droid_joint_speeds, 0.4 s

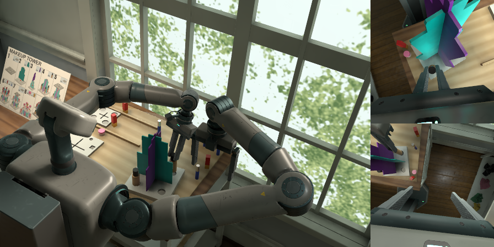R joints 122 60 -96 127 -64 97 -111, 432 -296 324, 0 0 -100, 0 -100 0, 128. L joints 89 3 -90 73 103 -99 -124, 579 -56 140, -28 7 -96, 25 97 0, 23. Torso joints 645. Base. Camera -521 -687 1372, 68 36 -64, 50 -86 5

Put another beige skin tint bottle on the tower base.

[0.00, 0.00, 0.00, 0.00, 0.00, 0.00, 0.00, 0.00, -0.03, 0.00, -0.01, -0.01, -0.03, 0.02, -0.01, 0.88, 0.000, 0.000, 0.000, 0.000]
